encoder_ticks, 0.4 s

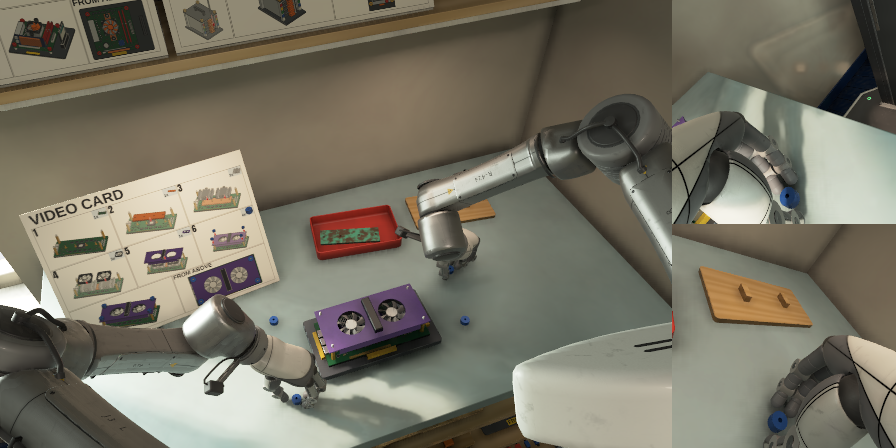R joints 95 37 -121 83 -108 67 -50, 658 -214 838, -1 0 -100, 57 -82 0, 26, tips 15 30 134, 25 72 135, 7 71 135, -11 44 72. L joints 86 61 -127 103 -25 32 67, 477 186 838, 0 0 -100, 37 93 0, 25, tips 15 -30 134, 26 -71 136, 6 -71 136, -11 -44 71. Torso joints 730. Base. Camera 33 223 1734, 67 -19 -72, -31 -95 -3
3131,2470,677,2994,824,2810,1480,26,15,30,134,25,72,135,7,71,135,-11,44,72,3027,2740,599,3215,1767,2418,2814,25,15,-30,134,26,-71,136,6,-71,136,-11,-44,71,730,0,0,2048

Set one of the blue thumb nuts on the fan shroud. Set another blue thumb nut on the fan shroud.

3130,2469,676,2993,823,2809,1480,8,16,39,134,25,62,135,7,62,135,-11,44,72,3026,2740,600,3215,1766,2416,2813,0,17,-41,133,25,-61,135,6,-61,135,-11,-44,71,730,0,0,2048
